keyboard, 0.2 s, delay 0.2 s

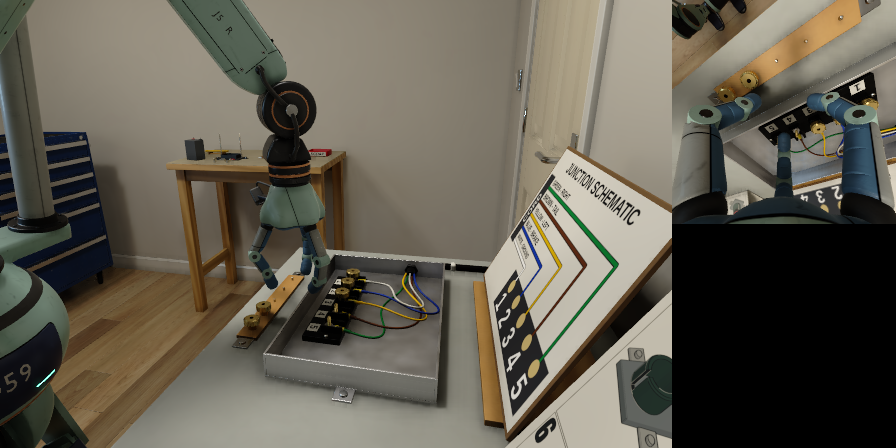R -68 281 601, 1 100 0, 97 -1 24, 59, tips 0 -38 147, 33 19 147, -32 19 147. Base. Camera 343, -1 31 95, 100 3 0

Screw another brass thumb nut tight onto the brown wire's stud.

> a9 s1 q22 x1
